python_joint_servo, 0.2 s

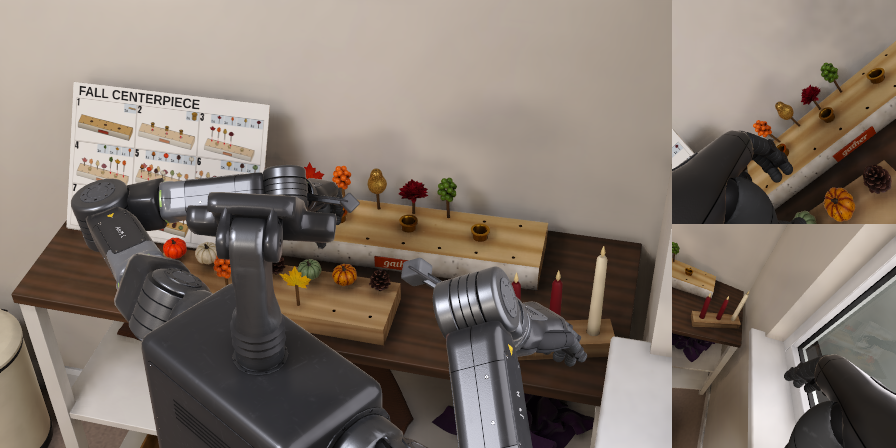R joints 46 127 23 131 136 -85 45, 187 -262 460, 0 0 -100, 100 0 0, 96, tips 15 -12 123, 21 106 124, 4 106 125, -13 107 122, -28 104 102. L joints 57 74 -51 128 43 -88 75, 440 360 179, 11 5 -99, -88 -46 -12, 45, tips 15 -17 125, 24 -76 125, 6 -77 126, -10 -40 66, -22 -39 59. Torso joints 287. Base. Camera -560 -802 1446, 51 58 -63, 72 -69 -6
right.servo_j([0.797, 2.217, 0.401, 2.281, 2.380, -1.488, 0.778])
right.gripper.move(0.096)
right.move_thumb(0.015, -0.012, 0.123)
right.move_index(0.021, 0.106, 0.124)
right.move_middle(0.004, 0.106, 0.125)
right.move_ring(-0.013, 0.107, 0.122)
right.move_little(-0.028, 0.104, 0.102)
left.servo_j([0.992, 1.287, -0.890, 2.236, 0.745, -1.545, 1.311])
left.gripper.move(0.045)
left.move_thumb(0.015, -0.017, 0.125)
left.move_index(0.024, -0.076, 0.125)
left.move_middle(0.006, -0.077, 0.126)
left.move_ring(-0.010, -0.040, 0.066)
left.move_little(-0.022, -0.039, 0.059)
torso.move(0.287)
base.move(0.000, 0.000, 0.000)

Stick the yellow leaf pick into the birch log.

left.servo_j([0.914, 1.457, -0.879, 2.391, 0.787, -1.501, 1.417])
left.move_ring(-0.010, -0.040, 0.065)
